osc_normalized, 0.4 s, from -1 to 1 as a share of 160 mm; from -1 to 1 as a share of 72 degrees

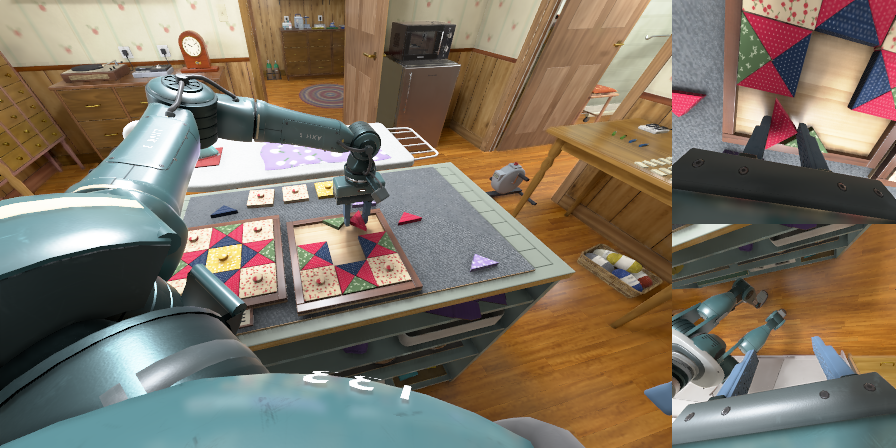R 374 -184 175, -19 13 -97, 81 -55 -23, 75. L 496 305 46, 0 0 -100, -78 63 0, 36. Base. Head 38 43. Camera 94 51 470, 57 46 -68, 62 -78 0

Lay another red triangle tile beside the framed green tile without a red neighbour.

[0.000, 0.000, 0.000, 0.000, 0.000, 0.000, -0.37, 0.000, 0.000, -0.094, 0.000, 0.000, 0.000, 0.41, 0.000, 0.000, 0.000, 0.000, 0.000]
